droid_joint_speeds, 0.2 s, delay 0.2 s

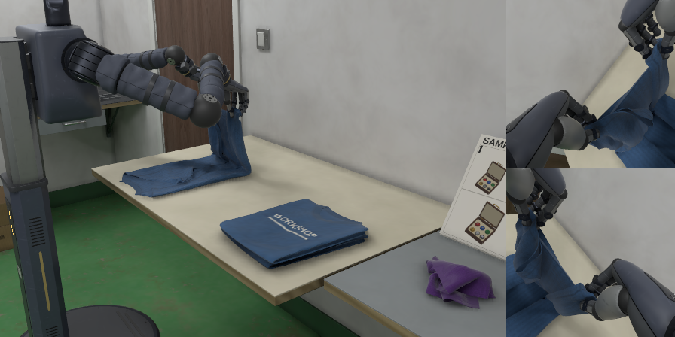R joints 59 35 -59 105 40 -76 39, 591 -99 1040, 9 0 -100, 93 34 9, 4, tips 15 34 126, 23 53 126, 4 53 128, -13 48 122, -28 49 109. L joints 67 34 -69 104 42 -72 46, 595 81 1041, 10 0 -100, -94 33 -9, 0, tips 15 -39 125, 22 -53 126, 4 -51 126, -13 -47 122, -27 -48 110. Torso joints 775. Base. Camera -400 -1759 1489, 51 80 -32, 84 -54 -2

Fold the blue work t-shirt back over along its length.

[0.00, 0.00, 0.00, 0.00, 0.00, 0.00, 0.00, 1.00, 0.000, 0.000, 0.000, 0.000, 0.000, 0.000, 0.000, 0.000, 0.000, 0.000, 0.000, 0.000, 0.000, 0.000, 0.000, 0.00, 0.00, -0.01, 0.00, -0.01, 0.01, 0.01, 1.00, 0.000, 0.000, 0.000, 0.000, 0.000, 0.000, 0.000, 0.000, 0.000, 0.000, 0.000, 0.000, 0.000, 0.000, 0.000, 0.091, 0.000, 0.000, 0.00]
